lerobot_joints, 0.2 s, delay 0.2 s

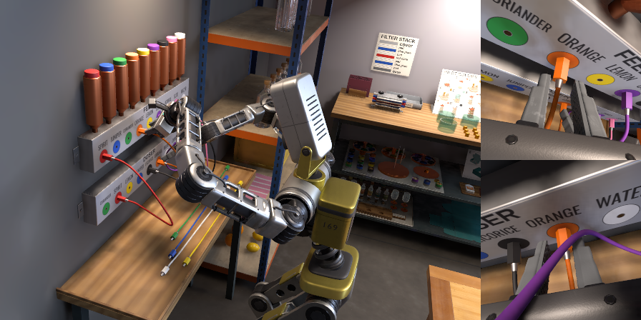R joints 113 28 -108 97 62 -58 -99, 600 -70 215, 75 13 -64, 7 -99 -13, 24. L joints 123 32 -89 88 81 -69 -102, 577 84 398, 77 -23 -60, 6 -90 43, 24. Torso joints 307. Base. Camera -162 1294 1038, 29 -84 -46, -92 -37 10
{"right_j1.pos": 113.4, "right_j2.pos": 28.4, "right_j3.pos": -107.6, "right_j4.pos": 97.2, "right_j5.pos": 62.4, "right_j6.pos": -57.8, "right_j7.pos": -98.8, "right_grip.pos": 22, "left_j1.pos": 122.5, "left_j2.pos": 31.7, "left_j3.pos": -88.8, "left_j4.pos": 88.3, "left_j5.pos": 81.0, "left_j6.pos": -69.2, "left_j7.pos": -101.9, "left_grip.pos": 22, "t1.pos": 307.4, "forward.pos": 0.0, "left.pos": 0.0, "turn_left.pos": 0.0}

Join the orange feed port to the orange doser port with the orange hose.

{"right_j1.pos": 122.4, "right_j2.pos": 29.7, "right_j3.pos": -104.6, "right_j4.pos": 111.2, "right_j5.pos": 67.0, "right_j6.pos": -71.6, "right_j7.pos": -91.9, "right_grip.pos": 22, "left_j1.pos": 130.5, "left_j2.pos": 32.8, "left_j3.pos": -89.1, "left_j4.pos": 99.2, "left_j5.pos": 85.3, "left_j6.pos": -81.0, "left_j7.pos": -87.9, "left_grip.pos": 22, "t1.pos": 306.1, "forward.pos": 0.0, "left.pos": 0.0, "turn_left.pos": 0.0}
